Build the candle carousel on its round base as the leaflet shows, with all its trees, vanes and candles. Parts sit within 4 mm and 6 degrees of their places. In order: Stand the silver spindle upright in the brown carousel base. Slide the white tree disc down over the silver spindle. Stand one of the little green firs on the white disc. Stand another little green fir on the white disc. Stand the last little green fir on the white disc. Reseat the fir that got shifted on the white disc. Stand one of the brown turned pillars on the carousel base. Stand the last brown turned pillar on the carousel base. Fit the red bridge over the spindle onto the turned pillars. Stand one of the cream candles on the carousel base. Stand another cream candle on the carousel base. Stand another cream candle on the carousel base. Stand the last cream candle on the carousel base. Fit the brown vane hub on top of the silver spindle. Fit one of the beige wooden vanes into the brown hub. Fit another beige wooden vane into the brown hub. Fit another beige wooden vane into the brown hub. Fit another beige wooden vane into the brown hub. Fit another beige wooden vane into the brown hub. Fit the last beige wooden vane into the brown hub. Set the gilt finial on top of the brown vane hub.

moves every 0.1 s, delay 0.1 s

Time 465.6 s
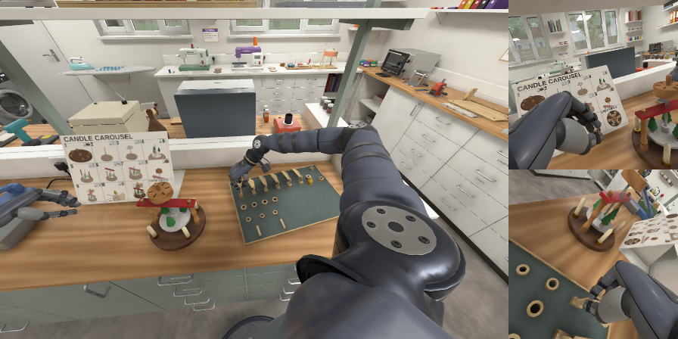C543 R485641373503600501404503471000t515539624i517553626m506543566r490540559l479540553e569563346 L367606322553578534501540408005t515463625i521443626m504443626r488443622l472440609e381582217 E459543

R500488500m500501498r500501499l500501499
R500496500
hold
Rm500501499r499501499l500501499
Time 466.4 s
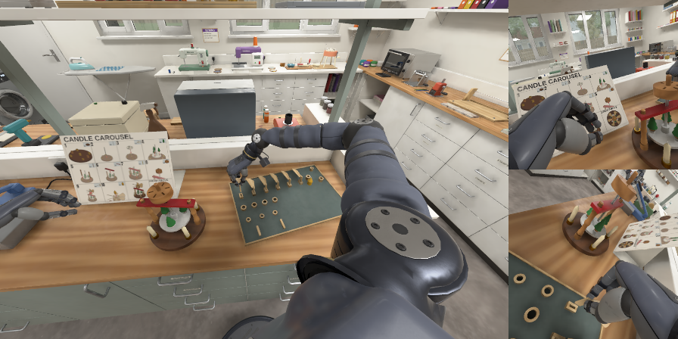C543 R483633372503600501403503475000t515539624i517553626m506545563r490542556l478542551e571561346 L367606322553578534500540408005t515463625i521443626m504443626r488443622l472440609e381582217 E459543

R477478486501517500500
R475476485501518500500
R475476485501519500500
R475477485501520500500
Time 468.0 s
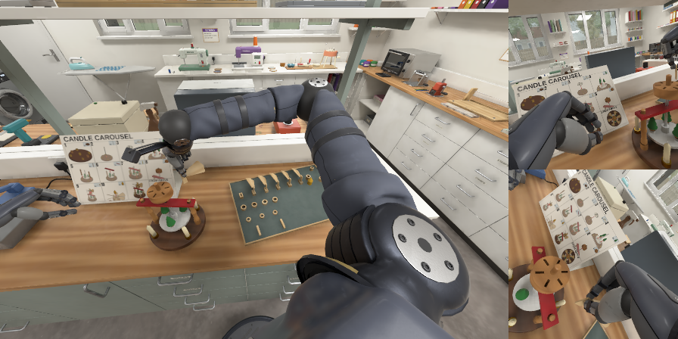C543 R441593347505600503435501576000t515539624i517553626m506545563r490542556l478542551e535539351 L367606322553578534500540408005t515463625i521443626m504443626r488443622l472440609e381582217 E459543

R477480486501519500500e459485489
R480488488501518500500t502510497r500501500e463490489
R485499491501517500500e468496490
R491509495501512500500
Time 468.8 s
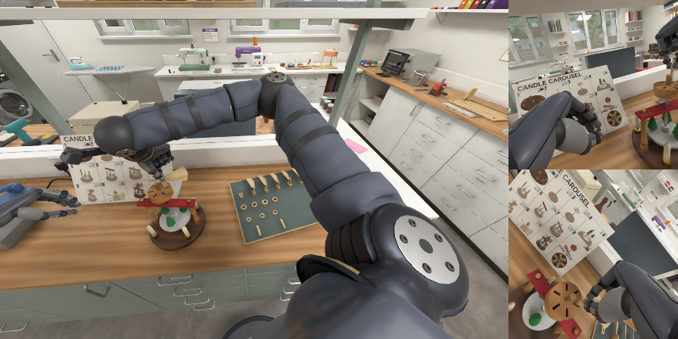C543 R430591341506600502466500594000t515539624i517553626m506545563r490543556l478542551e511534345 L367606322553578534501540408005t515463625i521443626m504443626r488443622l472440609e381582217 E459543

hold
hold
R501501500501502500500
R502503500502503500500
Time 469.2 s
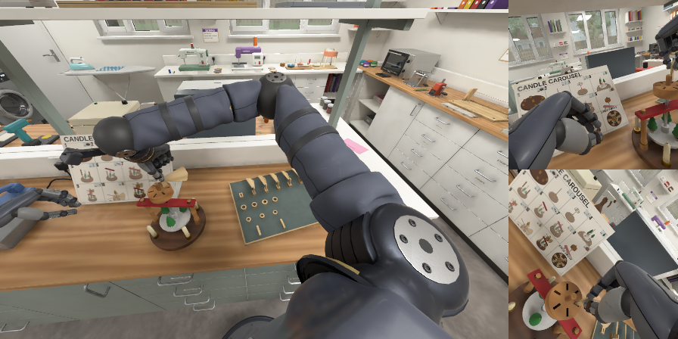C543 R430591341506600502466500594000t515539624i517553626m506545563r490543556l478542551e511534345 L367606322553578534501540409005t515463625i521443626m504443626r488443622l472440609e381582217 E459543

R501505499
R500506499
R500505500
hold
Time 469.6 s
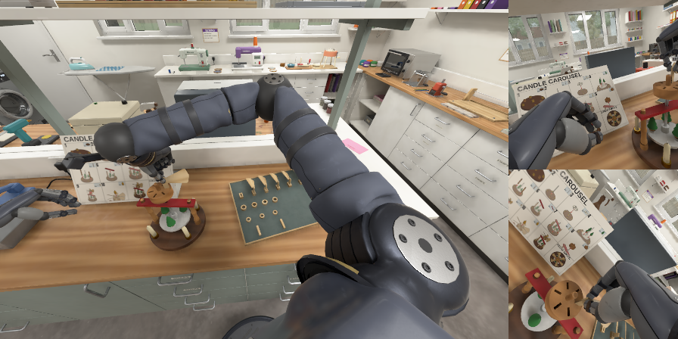C543 R430593340506600504468498595000t515539624i517553626m506545563r490543556l478542551e510535345 L367606322553578534501540409005t515463625i521443626m504443626r488443622l472440609e381582217 E459543

hold
hold
hold
R500503500500500499500
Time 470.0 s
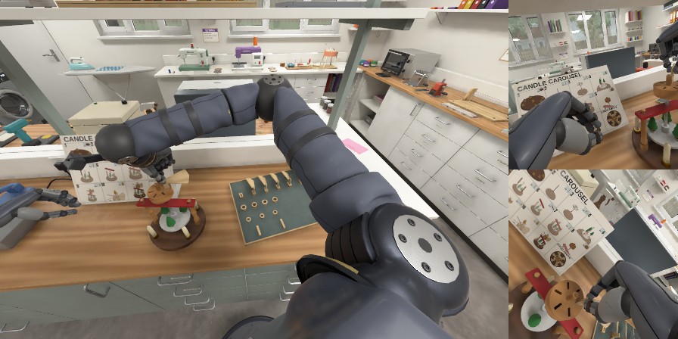C543 R430593341506600504468498595000t515539624i517553626m506545563r490543556l478542551e510535345 L367606322553578534501540408005t515463625i521443626m504443626r488443622l472440609e381582217 E459543

R500506500
R500507500
R500506500
R500504499
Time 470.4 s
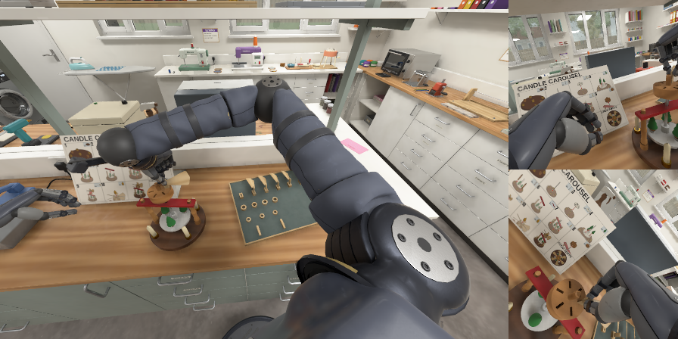C543 R430596341507600504468499595000t515539624i517553626m506545563r490543556l478542551e510536345 L367606322553578534501540408005t515463625i521443626m504443626r488443622l472440609e381582217 E459543

hold
hold
hold
R500501500500499499500t501505499i500495499
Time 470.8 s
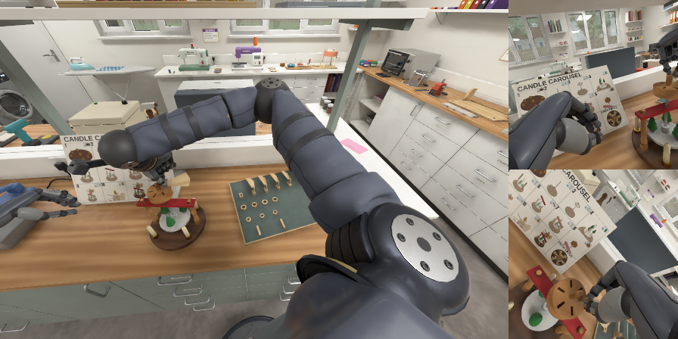C543 R430596340507600504468499595000t515539624i517553626m506545563r490543556l478542551e509537345 L367606322553578534501540409005t515463625i521443626m504443626r488443622l472440609e381582217 E459543

Rt500499500i500499500
R500500500500499500500t500498500i500501500
Rt500497500i500502500
Rt501497500i500504500
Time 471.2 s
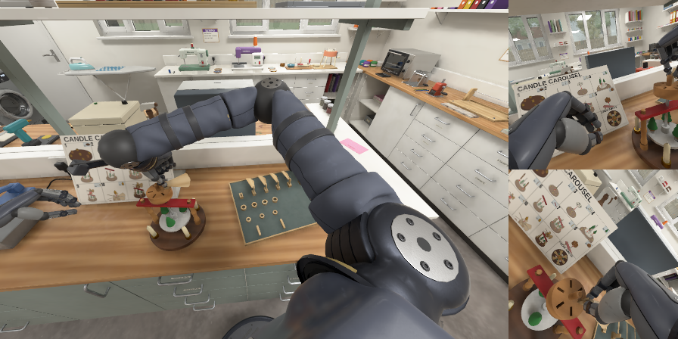C543 R430596340508600504467499594000t515536625i517553626m506545563r490543556l478542551e509537345 L367606322553578534501540409005t515463625i521443626m504443626r488443622l472440609e381582217 E459543

Rt500496500i498512501m500499503r500499502l500499501
Rt500497499i498514500m500499506r500497503l501498505
Rt500499500i499508500r500498506l500499503
Rt500501500i500500498m500501505l501498505
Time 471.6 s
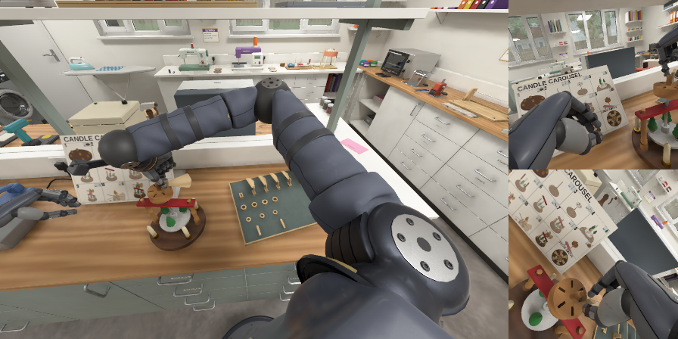C543 R430596340508600504467499594005t515532624i515561627m506544567r490541559l478540554e510537345 L367606322553578534501540408005t515463625i521443626m504443626r488443622l472440609e381582217 E459543

Rm500501503r500500503l501499504
Rm500500502r500500502
Rm500500502r500500502
R501498500t500496500i500504500m500500502r500500502l500500502
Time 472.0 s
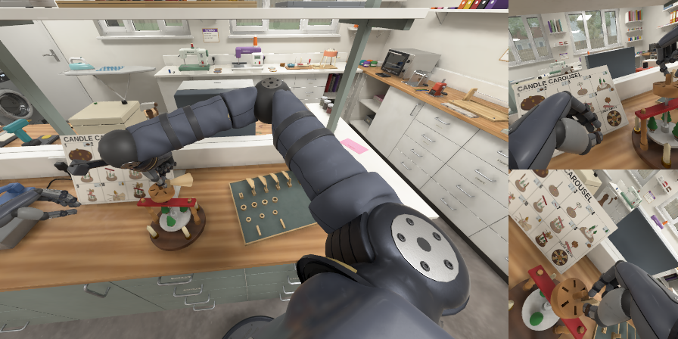C543 R430596340508600504467499594004t515533625i516560626m506545571r490540563l479539558e509537345 L367606322553578534501540408005t515463625i521443626m504443626r488443622l472440609e381582217 E459543

R503490502500499500500t500491500i500509500r500500502
R507481504500497500500t500492500m500500501r500500502
R516477508499491500500m500499501e527488506
R525478512499486500500e542489509
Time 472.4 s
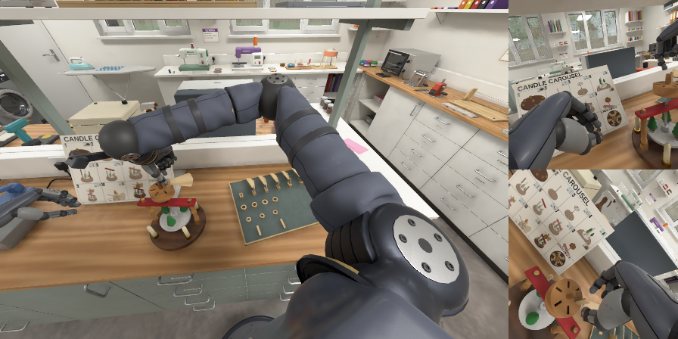C543 R432591342507600504463499593016t515526625i516568626m506545573r490540566l479539560e512535346 L367606322553577534501540409005t515463625i521443626m504443626r488443622l472440609e381582217 E459543

R530485515499483500500m500499501e549496510
R531493515498482500500m500499501e550503509
R529504515498482500500
R528514515499482500500
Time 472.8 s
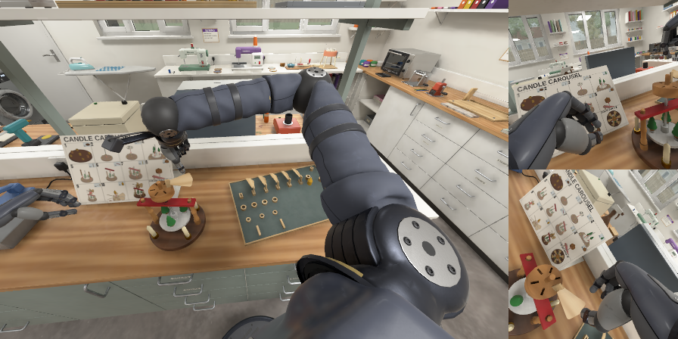C543 R444586348506600504441500581016t515525625i516569626m506544574r490540566l479539560e531533349 L367606322553578534500540409005t515463625i521443626m504443626r488443622l472440609e381582217 E459543

R528522515499482500500
R528525514498482500500
R528526514498483500500
R528526514499483500500
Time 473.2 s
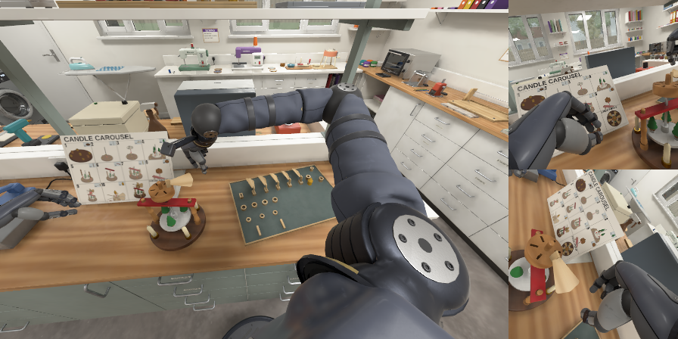C543 R457595354506600504422502562016t515525625i516569626m506543574r490540566l479539560e551541351 L367606322553578534501540408005t515463625i521443626m504443626r488443622l472440609e381582217 E459543

R528526514499482500500
R527526514499482500500
R527526515499482500500
R528527515498482500500e525509490
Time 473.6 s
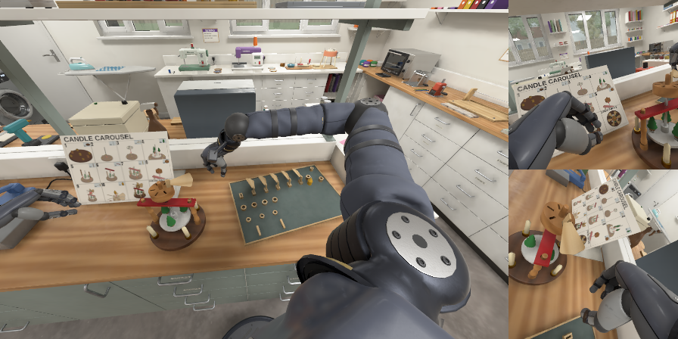C543 R468607361505600504408503539016t515525625i516569626m506543574r490540566l479539560e567549347 L367606322553578534501540408005t515463625i521443626m504443626r488443622l472440609e381582217 E459543

R528526515498482500500e523507490
R527526514499482501500e519507491
R527526514499482500500
R528526515499482500500
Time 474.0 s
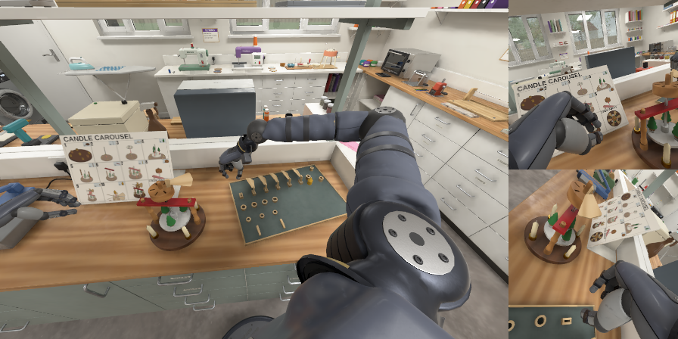C543 R480618367503600502401503514016t515525625i516569626m506543574r490540566l479539560e577552343 L367606322553578534501540408005t515463625i521443626m504443626r488443622l472440609e381582217 E459543

R528526515499482500500
R527526514499482500500
R526525514499482500500
R525525513500483500500
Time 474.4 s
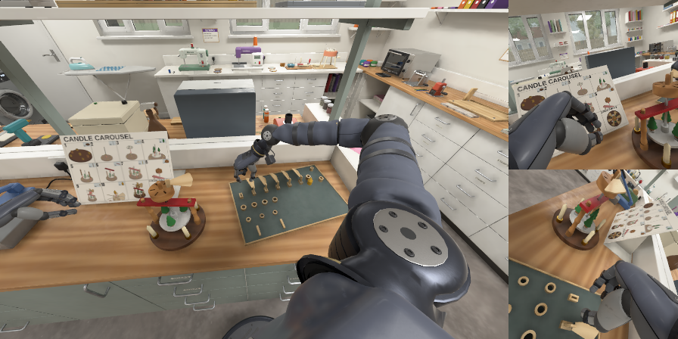C543 R492630373503600501401503487016t515525625i516569626m506543574r490540566l479539560e580556342 L367606322553578534501540408005t515463625i521443626m504443626r488443622l472440609e381582217 E459543

R519522510500487500500
R512518506500491500500
R505510502
hold
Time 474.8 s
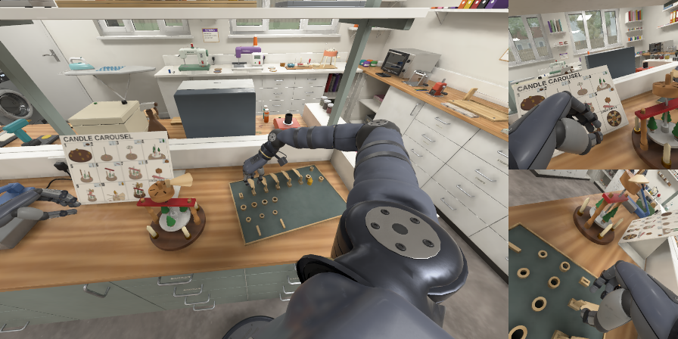C543 R500639377503600501404503471016t515525625i516569626m506543574r490540566l479539560e578560342 L367606322553578534501540408005t515463625i521443626m504443626r488443622l472440609e381582217 E459543

R500499500
hold
R500501500t500505500i500495500
R500505500t500506500
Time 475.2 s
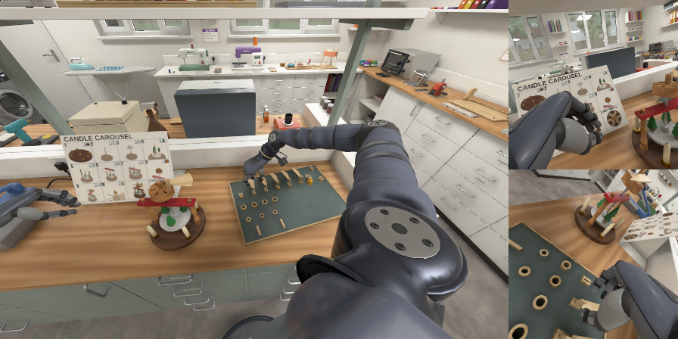C543 R500639377503600501404503471016t515525625i516569626m506543574r490540566l479539560e578560343 L367606322553578534501540408005t515463625i521443626m504443626r488443622l472440609e381582217 E459543

R500510500i500494500
R499512500t500505500i500494500
R499511500500500499500t500505500i500494500
R500508500t500505500i501494500
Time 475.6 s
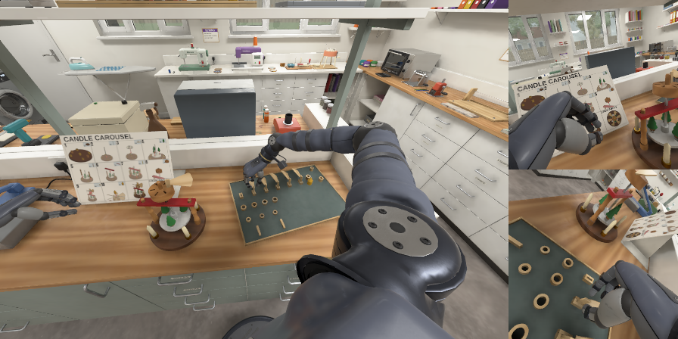C543 R499643377503600501404503471005t515532625i516561626m506543574r490540566l479539560e577561343 L367606322553578534501540408005t515463625i521443626m504443626r488443622l472440609e381582217 E459543

R500506500t500505500i501494500
Rt500505500i501494500
R500500500t499505500i500494500
Rt499505499i500495499
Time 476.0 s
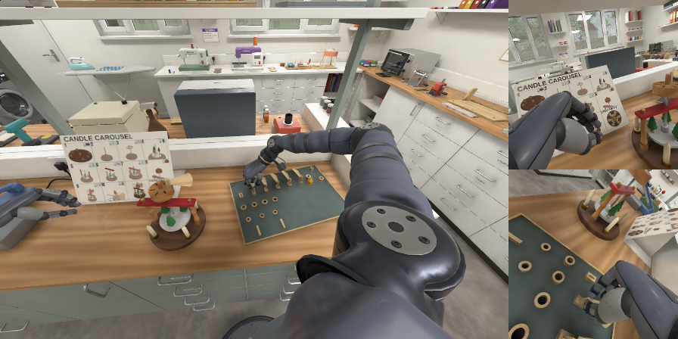C543 R499645377504600501404504471000t515537625i517555626m506543574r490540566l479539560e576562343 L367606322553578534500540408005t515463625i521443626m504443626r488443622l472440609e381582217 E459543

Rt500504498i500495498
Rt501508497i501492497m500500497r500500498l500500498
Rt502511496i502491496r500500497l501500497
Ri501492497m500500497
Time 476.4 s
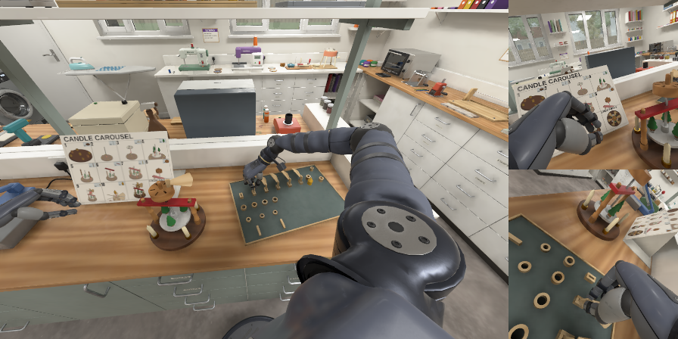C543 R499645377504600501404504471000t515537625i517552626m506543573r490540565l478539559e576562343 L367606322553578534501540408005t515463625i521443626m504443626r488443622l472440609e381582217 E459543

Rt501511496i501493497m500500497r500500497l501501497
R501498500m500500497r500500497
R501495500
R501488500m500500497r500500497l500500498e502493500
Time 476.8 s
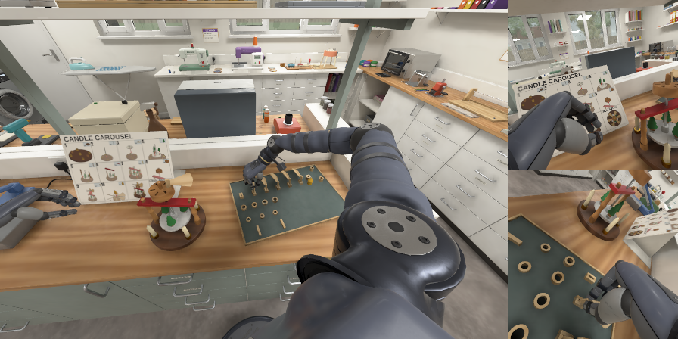C543 R499645377504600501404504471000t515537624i517551625m506543569r490540561l479540555e576562343 L367606322553578534501540408005t515463625i521443626m504443626r488443622l472440609e381582217 E459543

R501482500
R501480500i501494498m500500497r500501497l500500498
R500481499
R499488499m500500497r500501498l500501498
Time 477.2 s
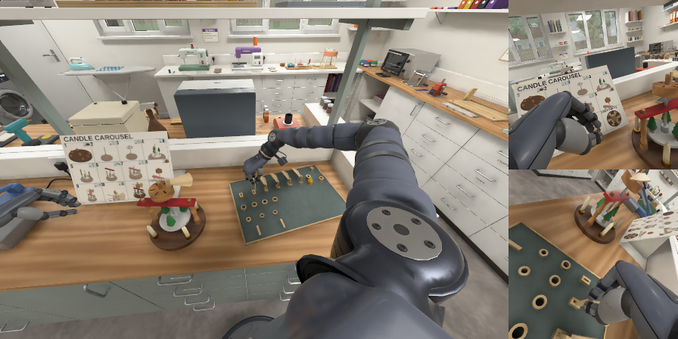C543 R500637378504600501404504471000t515537624i517551625m506543566r490541558l479540553e578559343 L367606322553578534500540409005t515463625i521443626m504443626r488443622l472440609e381582217 E459543

hold
hold
Rm500502499r500501499l500501499
R499499500
R490492498500499501500
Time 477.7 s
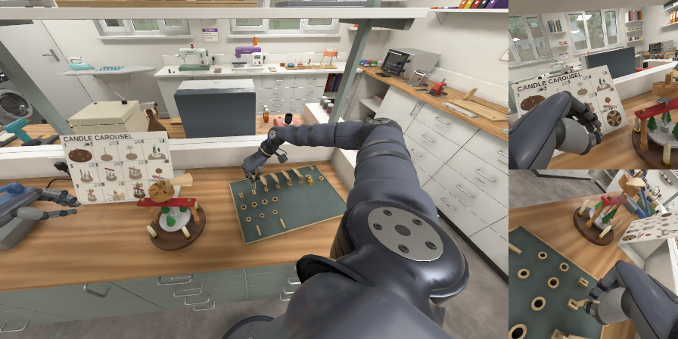C543 R499635377504600501404504471000t515537624i517551625m506545563r490542556l478542551e578558342 L367606322553578534500540408005t515463625i521443626m504443626r488443622l472440609e381582217 E459543

R480485495500497501500t502511497r499501499
R468479492500495501500
R459475490500494502500
R455474489500493502500e473491512
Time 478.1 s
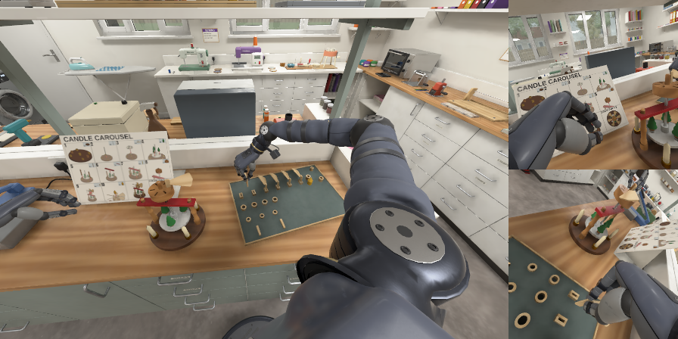C543 R489628375502600501406502466000t515537625i517551625m506545563r490542556l478542551e574558344 L367606322553578534500540408005t515463625i521443626m504443626r488443622l472440609e381582217 E459543

R455474489500493502500
R456474489500493502500
R456474489500493502500
R456474489501494502500
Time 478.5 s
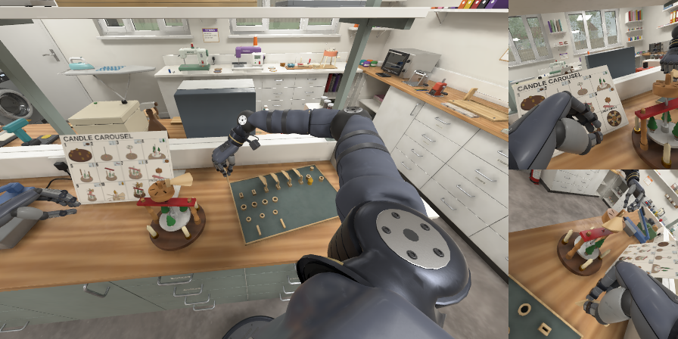C543 R470617370499600501410500456000t515537625i517551625m506545563r490543556l478542551e562554349 L367605322553578534501540408005t515463625i521443626m504443626r488443622l472440609e381582217 E459543

R456474489501494502500
R456474489500493502500e461491505
R456474489500493502500e460490503
R456474489500494502500e458490501
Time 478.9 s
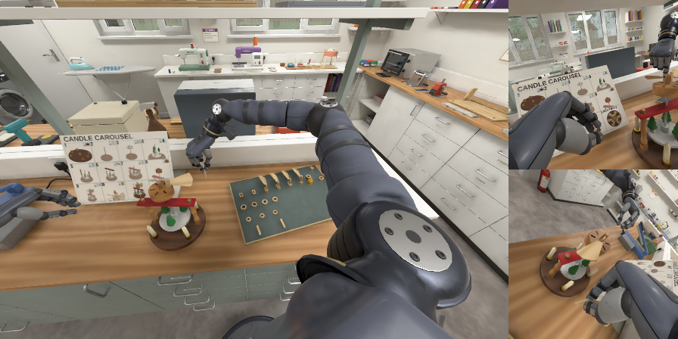C543 R450606365496600501415498447000t515537625i517551625m506545563r490543556l478542551e546552352 L367606322553578534500540408005t515463625i521443626m504443626r488443622l472440609e381582217 E459543

R456475489500494502500e458491498
R456475489501493503500e456491496
R456474489501493503500
R458474486500493502500
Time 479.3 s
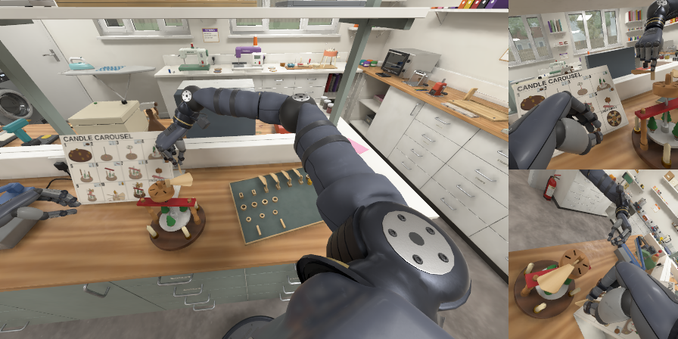C543 R431595361493600502421495439000t515537625i517551625m506545563r490543556l478542551e528547351 L367606322553578534501540408005t515463625i521443626m504443626r488443622l472440609e381582217 E459543

R464476480500493502500t503512496i501495498r500501500
R483484469501492503500
R503495461501493502500e513494503
R511506470500496502500e517497505
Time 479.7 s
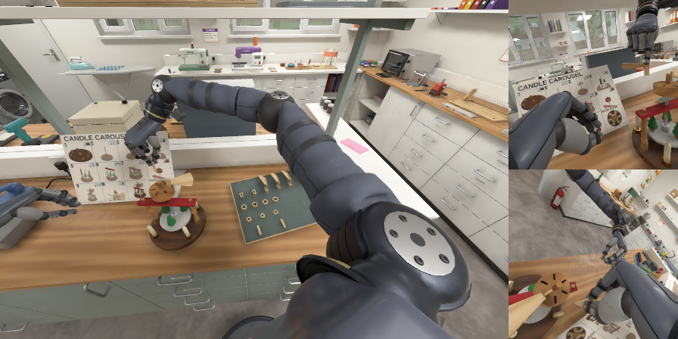C543 R420587350490599501428494430000t515537624i517551625m506545563r490543556l478542551e515545348 L367606322553577534501540408005t515463625i521443626m504443626r488443622l472440609e382582217 E459543

R508513484499498501500e510504503
R503512494
hold
hold
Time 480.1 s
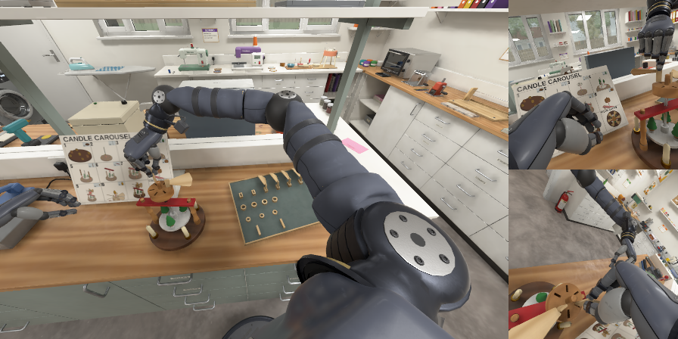C543 R422590343489599500431492428000t515537624i517551625m506545563r490543556l478542551e519545349 L367605322553578534500540408005t515463625i521443626m504443626r488443622l472440609e381582217 E459543

hold
hold
hold
hold
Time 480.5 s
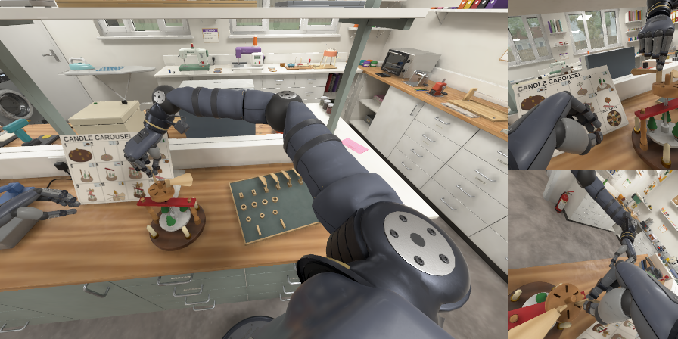C543 R422590343489599500431492428000t515537624i517551625m506545563r490543556l478542551e519545349 L367605322553578535500540409005t515463625i521443626m504443626r488443622l472440609e381582217 E459543

R500500501
hold
hold
hold
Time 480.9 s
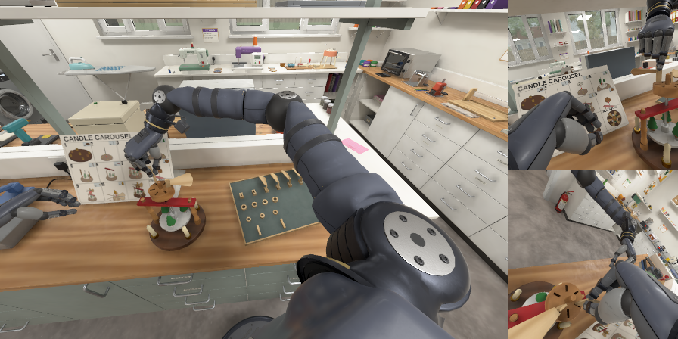C543 R422590343489599500431492428000t515537624i517551625m506545563r490543556l478542551e519545349 L367606322553578534501540408005t515463625i521443626m504443626r488443622l472440609e381582217 E459543

R500501500501499500500
R499503500501498501500
R498505500
R499505500500499501500
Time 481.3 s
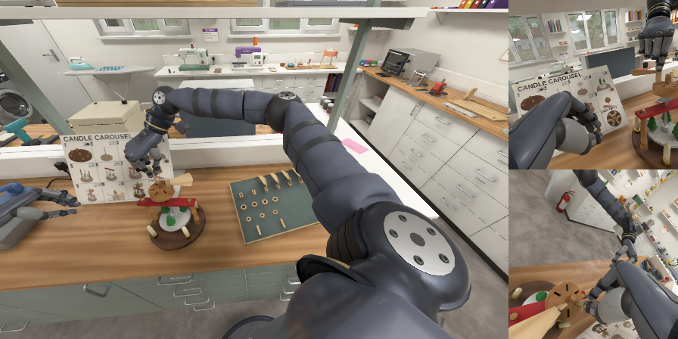C543 R422591343488599501432492427000t515537624i517551625m506545563r490543556l478542551e519546349 L367606322553578534501540408005t515463625i521443626m504443626r488443622l472440609e381582217 E459543

R500505500
hold
hold
hold
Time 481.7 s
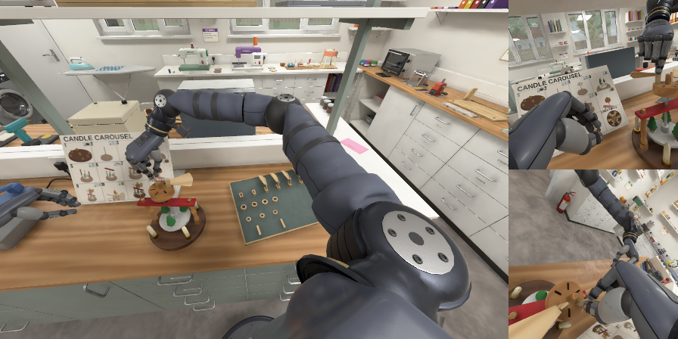C543 R421593343488599501432492427000t515537624i517551625m506545563r490543556l478542551e518547349 L367606322553578534501540408005t515463625i521443626m504443626r488443622l472440609e381582217 E459543

R500503500500501500500
R499506500499501499500
R499508500499502499500
R499506500499503500500
R500503500500508499500
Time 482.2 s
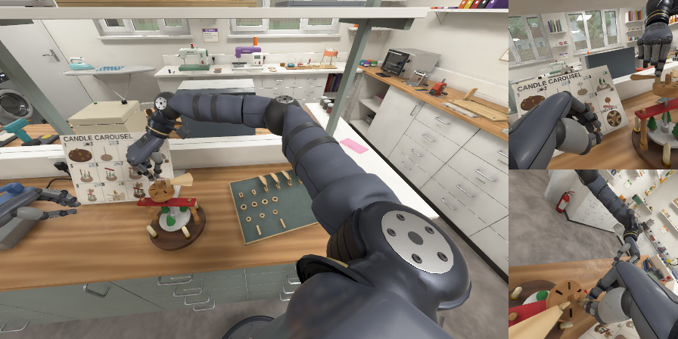C543 R421595343489599500431492428000t515537624i517551625m506545563r490543556l478542551e518548349 L367606322553578534501540408005t515463625i521443626m504443626r488443622l472440609e381582217 E459543

R501501500501514498500
R501500500502517498500
R501500500501518497500e509483500
R501499500501518497500
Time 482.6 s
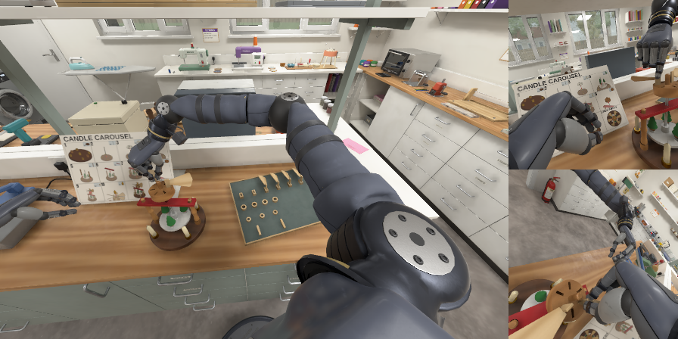C543 R421596344491600503419494441000t515537624i517551625m506545563r490543556l478542551e521546350 L367606322553578534501540408005t515463625i521443626m504443626r488443622l472440609e381582217 E459543

R501500500501518497500
R500500501501518497500
R501500502500518497500
R502500501500518498500
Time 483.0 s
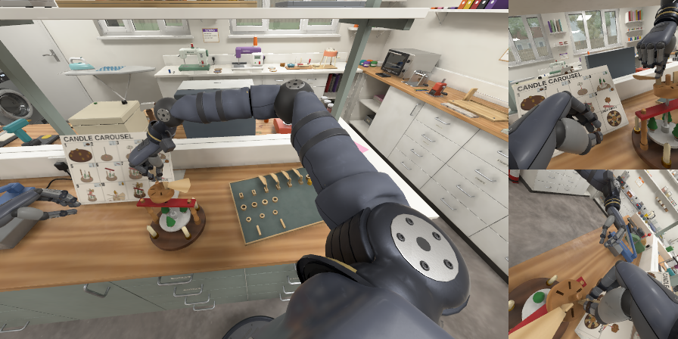C543 R422596344497600506406499465000t515537624i517551625m506545563r490543556l478542551e523538349 L367606322553578534501540408005t515463625i521443626m504443626r488443622l472440609e381582217 E459543

R503500501500518500500
R504499501500518500500e503479495
R504499501500518500500e501478494
R503499501500517500500e499479493
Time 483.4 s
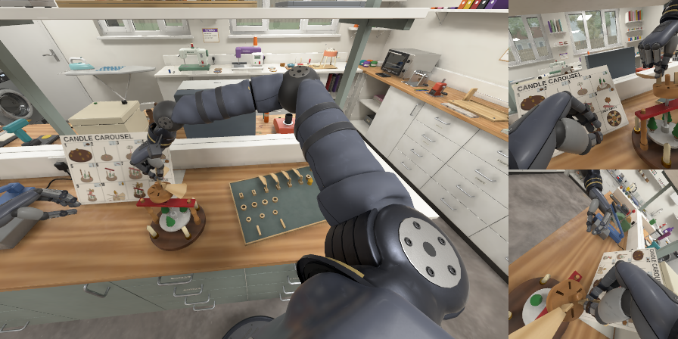C543 R423596345500600506400500492000t515537624i517551625m506545563r490543556l478542551e525531348 L367606322553578534500540408005t515463625i521443626m504443626r488443622l472440609e381582217 E459543

R504500500500517500500
R504500500500518500500
R504500500500517500500e497490495
R502500500500511500500e498497498
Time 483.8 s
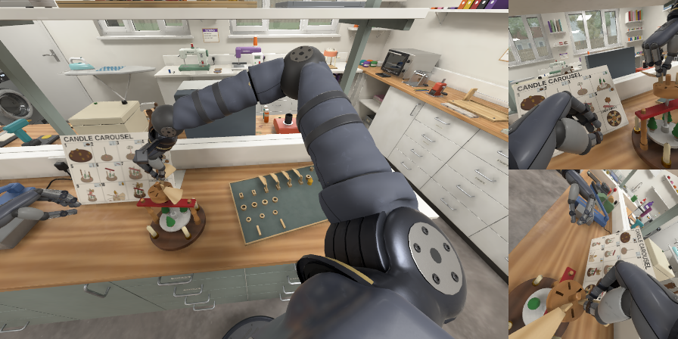C543 R425596345501600506402500517000t515537624i517551625m506545563r490543556l478542551e524523345 L367606322553578534501540408005t515463625i521443626m504443626r488443622l472440609e381582217 E459543

hold
hold
hold
hold
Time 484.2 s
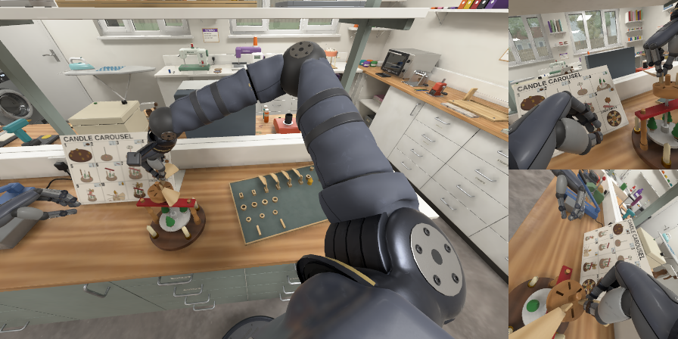C543 R425596345502600506404500527000t515537624i517551625m506545563r490543556l478542551e524522344 L367606322553578534500540408005t515463625i521443626m504443626r488443622l472440609e381582217 E459543

hold
R500500499
hold
hold
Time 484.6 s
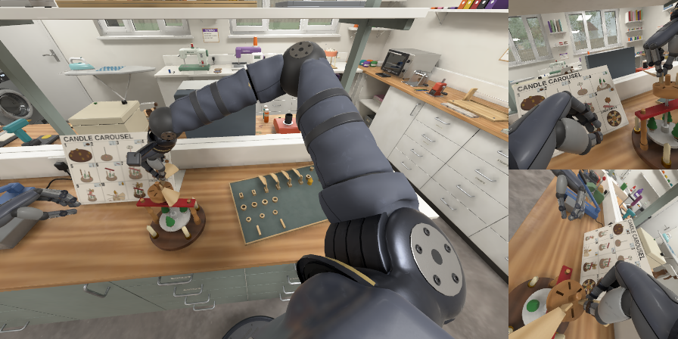C543 R425596345502600506404500527000t515537624i517551625m506545563r490543556l478542551e524522344 L367606322553578534501540409005t515463625i521443626m504443626r488443622l472440609e381582217 E459543

hold
Ri501495498
Rt501505498i500498499
R500500500500499500500t500499500i500501500
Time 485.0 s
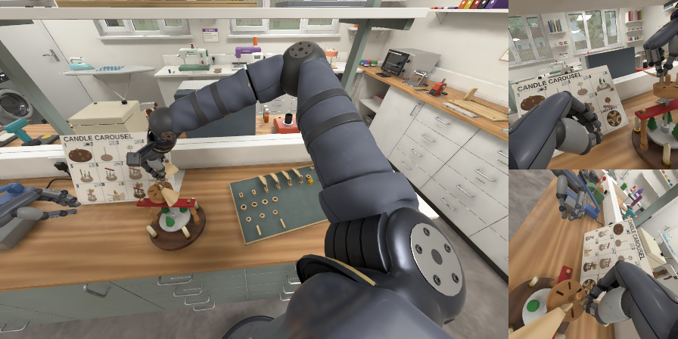C543 R425596345502600506404500527000t515537624i517551625m506545563r490543556l478542551e524522344 L367606322553578534501540408005t515463625i521443626m504443626r488443622l472440609e381582217 E459543

Rt500499500i500502501
Rt500498500i499504501
Rt500497499i499505501
Rt500494500i498512501m500499503r500498502l500499502
